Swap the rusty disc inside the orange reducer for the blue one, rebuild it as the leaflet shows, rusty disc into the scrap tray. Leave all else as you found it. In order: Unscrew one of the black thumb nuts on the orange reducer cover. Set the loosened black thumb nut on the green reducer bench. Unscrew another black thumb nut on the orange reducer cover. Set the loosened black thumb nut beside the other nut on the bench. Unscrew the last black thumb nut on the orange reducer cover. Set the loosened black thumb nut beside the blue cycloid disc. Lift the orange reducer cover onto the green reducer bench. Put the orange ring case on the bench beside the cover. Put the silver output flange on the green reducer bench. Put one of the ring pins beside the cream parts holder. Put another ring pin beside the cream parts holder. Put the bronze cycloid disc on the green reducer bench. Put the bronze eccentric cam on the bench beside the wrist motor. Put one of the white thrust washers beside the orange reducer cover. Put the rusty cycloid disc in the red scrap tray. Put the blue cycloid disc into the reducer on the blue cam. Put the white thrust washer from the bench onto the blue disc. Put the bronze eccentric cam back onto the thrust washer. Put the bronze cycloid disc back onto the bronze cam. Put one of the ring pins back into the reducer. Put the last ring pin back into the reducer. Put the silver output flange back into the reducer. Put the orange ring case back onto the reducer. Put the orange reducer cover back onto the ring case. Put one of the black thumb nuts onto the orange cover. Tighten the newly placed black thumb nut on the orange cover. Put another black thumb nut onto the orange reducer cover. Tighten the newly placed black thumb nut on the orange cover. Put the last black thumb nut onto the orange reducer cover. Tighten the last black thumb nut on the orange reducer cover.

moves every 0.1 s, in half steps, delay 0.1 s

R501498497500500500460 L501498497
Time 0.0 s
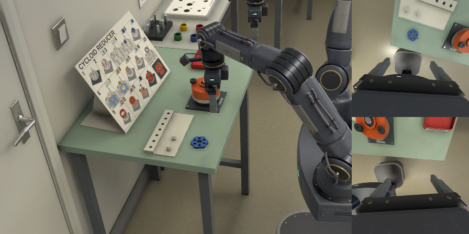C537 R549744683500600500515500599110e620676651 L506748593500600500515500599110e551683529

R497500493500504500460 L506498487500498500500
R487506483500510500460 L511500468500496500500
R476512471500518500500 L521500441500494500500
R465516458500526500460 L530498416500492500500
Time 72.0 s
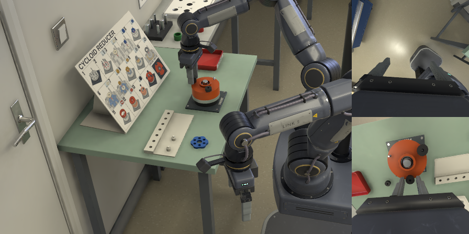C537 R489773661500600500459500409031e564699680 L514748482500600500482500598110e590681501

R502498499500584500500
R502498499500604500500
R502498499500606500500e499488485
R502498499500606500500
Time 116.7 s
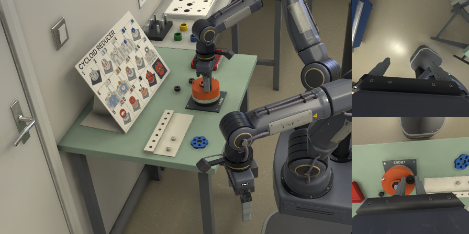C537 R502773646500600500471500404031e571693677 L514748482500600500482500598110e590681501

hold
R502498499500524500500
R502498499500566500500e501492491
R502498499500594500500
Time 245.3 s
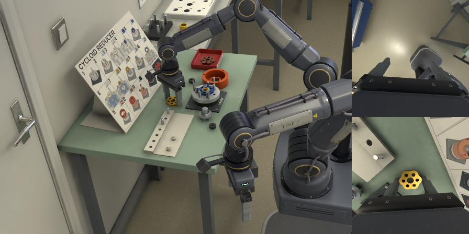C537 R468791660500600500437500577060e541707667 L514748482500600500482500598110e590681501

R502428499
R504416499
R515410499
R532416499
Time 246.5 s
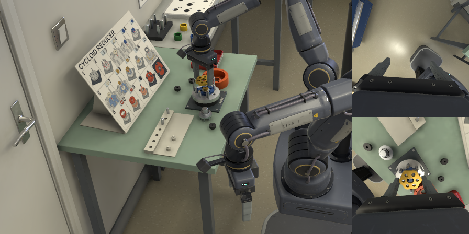C537 R500775657500600500434500575060e572686668 L514748482500600500482500598110e590681501

R502520499
hold
hold
hold
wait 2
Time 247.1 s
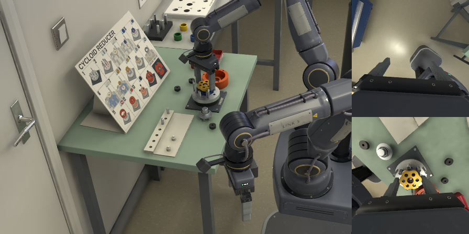C537 R500777657500600500434500575060e571686668 L514748482500600500482500598110e590681501

R503502501
R503506501
R503508501
R502504499
R502502499
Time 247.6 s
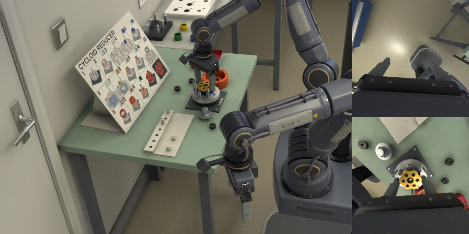C537 R500779657500600500434500575060e570687668 L514748482500600500482500598110e590681501

R502502499
hold
R503502501
hold
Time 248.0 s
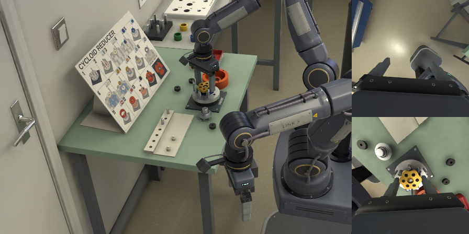C537 R500779657500600500434500575060e570687668 L514748482500600500482500598110e590681501

hold
hold
R502500499
R502502499
R502504499
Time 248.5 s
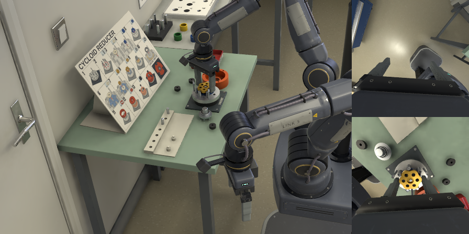C537 R500780657500600500434500575060e569687668 L514748482500600500482500598110e590681501

R502506499
hold
R503500501
hold
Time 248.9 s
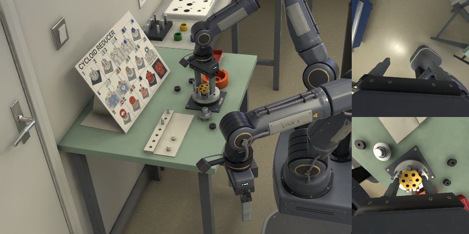C537 R500781657500600500434500575060e569687668 L514748482500600500482500598110e590681501

hold
hold
R502500499500502500510
R502500499500502500509
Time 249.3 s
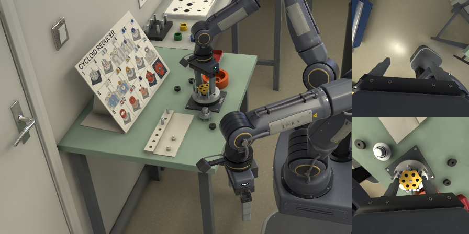C537 R500781657500600500434500575060e569687668 L514748482500600500482500598110e590681501

hold
hold
R503496501
R503480501
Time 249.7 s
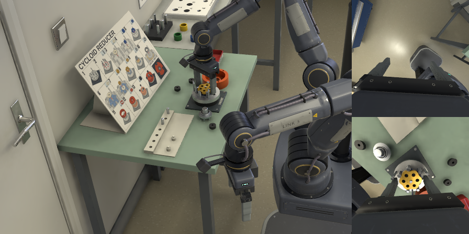C537 R500781657500600500434500575069e569687668 L514748482500600500482500598110e590681501

R500460500500500500460
R493442492500500500460
R484432485500500500464
R461446464
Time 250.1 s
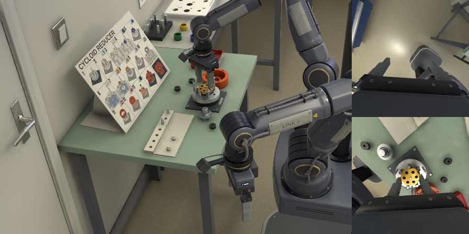C537 R499772656500600500434500575033e571685667 L514748482500600500482500598110e590681501

R436476443
R421496432
R418500430
R418500430
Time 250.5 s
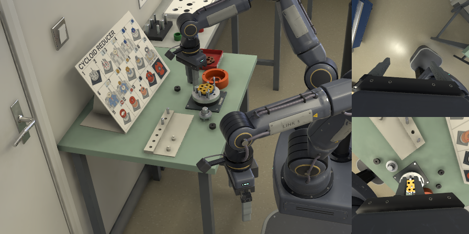C537 R484767644501600500434500575019e556691661 L514748482500600500482500598110e590681501

R421500432e421542461
R420506430e421548455
R425516436501498502500e427552448
R443538451
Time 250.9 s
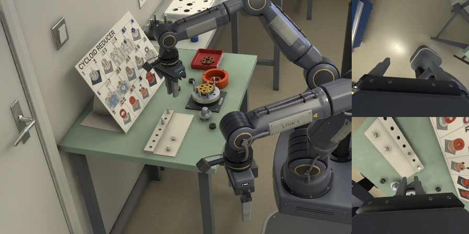C537 R467768629501600500434500575019e539701651 L514748482500600500482500598110e590681501

R462564467
R482562486
R494544496
R502522499
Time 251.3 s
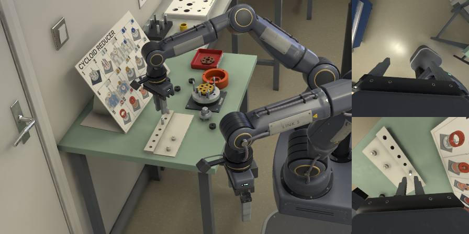C537 R459781623500600501434500575019e532708648 L514748482500600500482500598110e590681501

hold
R503500501
hold
hold
hold
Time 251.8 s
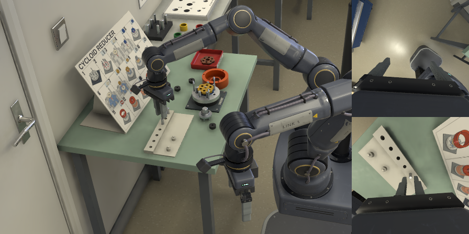C537 R459782623500600500434500575019e532708648 L514748482500600500482500598110e590681501

hold
R503498503
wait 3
R503508501
R501516502
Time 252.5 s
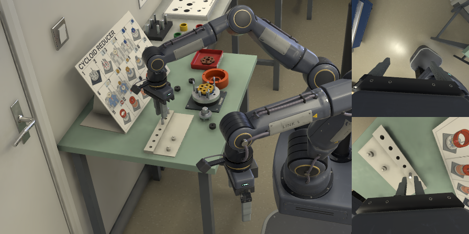C537 R459783623500600500434500575019e532708648 L514748482500600500482500598110e590681501

R501518502
R503514501498500501500
R503508501
hold
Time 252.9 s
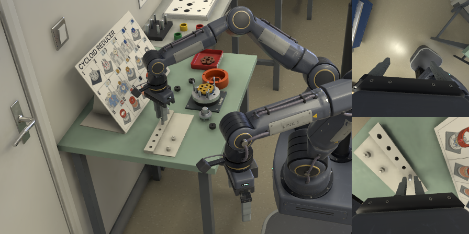C537 R459786623500600500434500575019e531709649 L514748482500600500482500598110e590681501

R502498499
R502498499500500500481
hold
hold
hold
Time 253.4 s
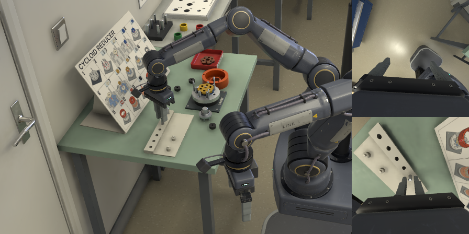C537 R459786623500600500434500575013e531709648 L514748482500600500482500598110e590681501

hold
hold
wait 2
R503476501
R503452501
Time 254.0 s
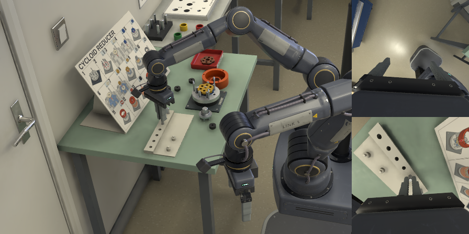C537 R459784623500600500434500575009e532708648 L514748482500600500482500598110e590681501

R503430501
R503416503
R517412511
R536418521
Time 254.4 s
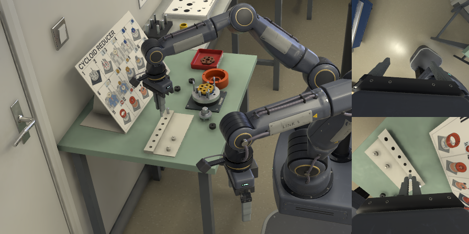C537 R460768624500600500434500575009e535703647 L514748482500600500482500598110e590681501

R558442536
R578468550
R590484558
R595494558
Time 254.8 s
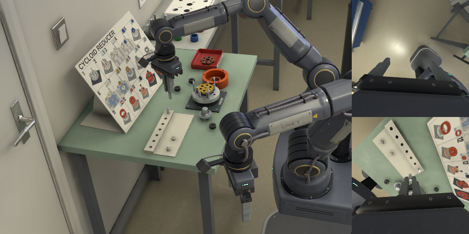C537 R473759632499600500434500575009e550692656 L514748482500600500482500598110e590681501

R595498560
R595500560
R595500558
R592502557
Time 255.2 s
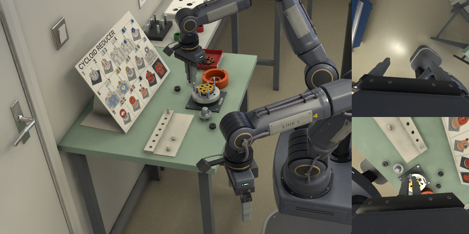C537 R496760646500600499434500575009e571684663 L514748482500600500482500598110e590681501

R575522546
R552544532
R527546515
R510536505
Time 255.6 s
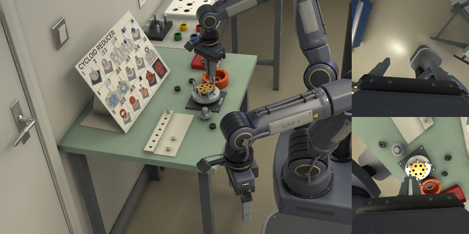C537 R507766653500600499434500575009e580682665 L514748482500600500482500598110e590681501

R502520499
hold
R501498502
hold
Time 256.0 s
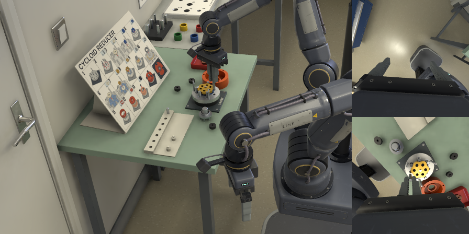C537 R507770653500600500434500575009e579682665 L514748482500600500482500598110e590681501

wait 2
R500500500
R500504500
R502508499
R503508501
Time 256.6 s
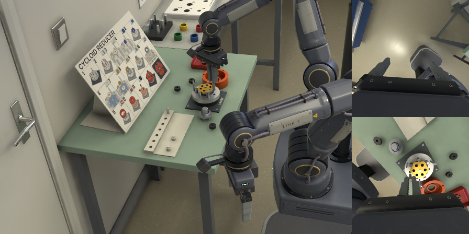C537 R507771653500600500434500575009e579682665 L514748482500600500482500598110e590681501

R503508501
R502510499
R502510499e497504508
R503508501
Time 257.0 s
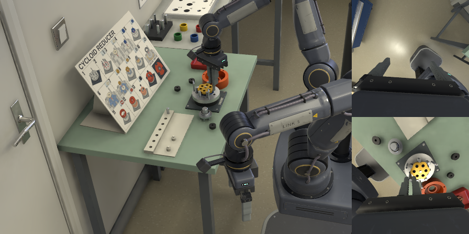C537 R507773653500600500434500575009e578683666 L514748482500600500482500598110e590681501

R503508501
R502510499
R500510500
R500508500
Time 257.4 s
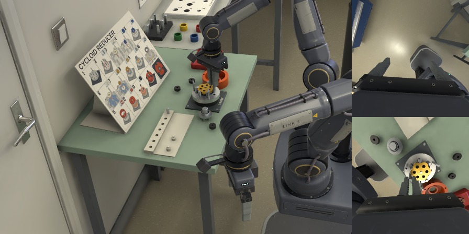C537 R507775653500600500434500575009e577683666 L514748482500600500482500598110e590681501

R502508499
R503506501
R503504501
hold
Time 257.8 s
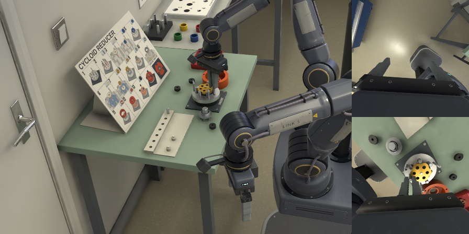C537 R507777653500600500434500575009e577684667 L514748482500600500482500598110e590681501

R502502499
R500504500
R500504500
R502504499
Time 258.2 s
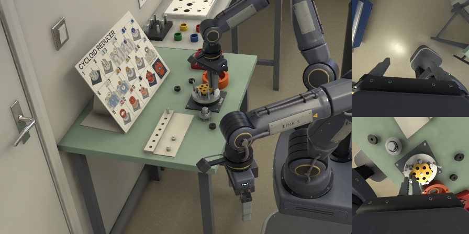C537 R507777653500600500434500575009e576684667 L514748482500600500482500598110e590681501

R504506499
R503508501
R503508501
hold
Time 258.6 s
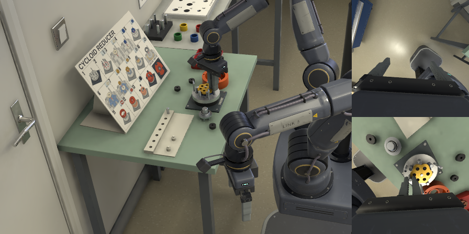C537 R507779653500600499434500575009e575684667 L514748482500600500482500598110e590681501

hold
hold
R502500499500500500510
hold
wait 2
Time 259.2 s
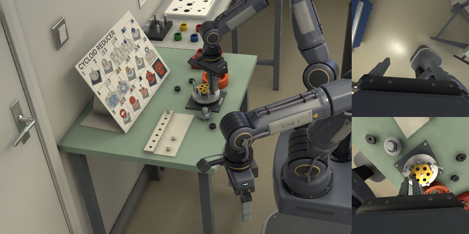C537 R507779653500600500434500575019e575684667 L514748482500600500482500598110e590681501

R503488501
R503468501
R490448495
R470440488
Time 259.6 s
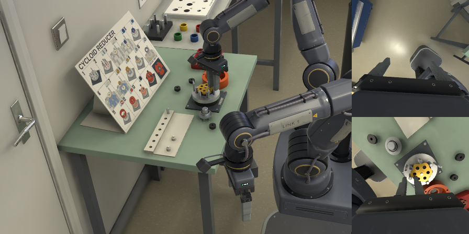C537 R506773653500600500434500575019e577683666 L514748482500600500482500598110e590681501

R445454480
R417476472
R399494463
R393500461
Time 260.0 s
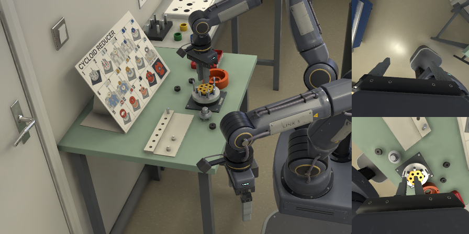C537 R493767648500600499434501575019e563688664 L514748482500600500482500598110e590681501

R399504465
R399510465
R416528470
R440556478
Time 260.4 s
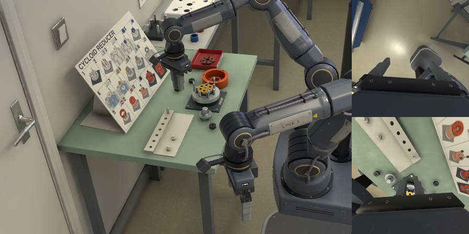C537 R471769641501600499434501575019e544699658 L514748482500600500482500598110e590681501

R468566489
R488552496
R498530501
R503514501
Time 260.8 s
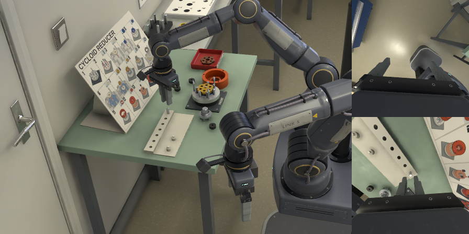C537 R464781638500600500434501575019e538704657 L514748482500600500482500598110e590681501

R503502501
hold
hold
R503506501
R503516501
